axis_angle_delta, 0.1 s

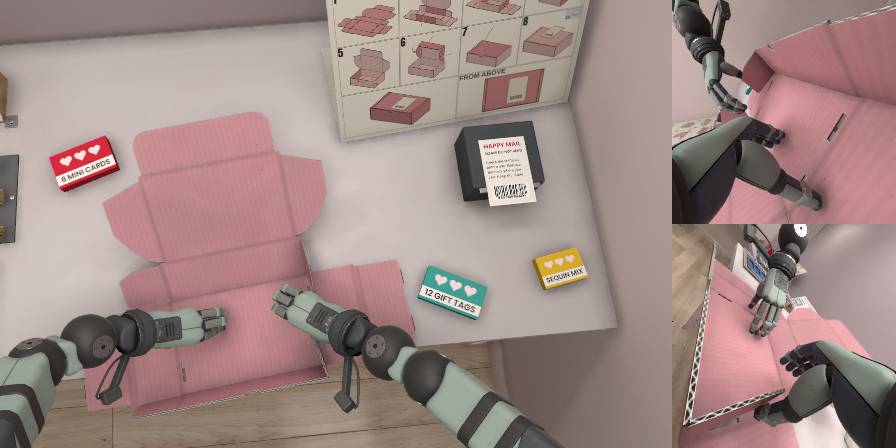R 556 -78 851, 14 22 -97, 54 80 26, 61, tips 12 2 104, 18 76 105, 3 76 105, -10 76 102. L 553 95 812, 19 -1 -98, -5 100 -2, 81, tips 14 10 104, 16 -84 106, 2 -83 105, -10 -86 102. Base. Camera 453 -122 1785, 26 -2 -97, -6 -100 1

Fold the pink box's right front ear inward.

right position: -1.6 2.8 -0.7; rotation: -0.75 0.54 -0.37 2.5; gripper: 5.9; thumb: 0.0 0.2 0.0; index: 0.0 0.0 0.0; middle: 0.0 0.0 0.0; ring: 0.0 0.0 0.0
left position: -0.1 0.3 -1.3; rotation: 0.79 0.60 -0.08 1.2; gripper: 7.7; thumb: -0.1 -0.4 0.1; index: 0.2 0.0 0.0; middle: 0.1 -0.1 0.0; ring: 0.0 0.0 0.0
base: 0.0 0.0 0.0
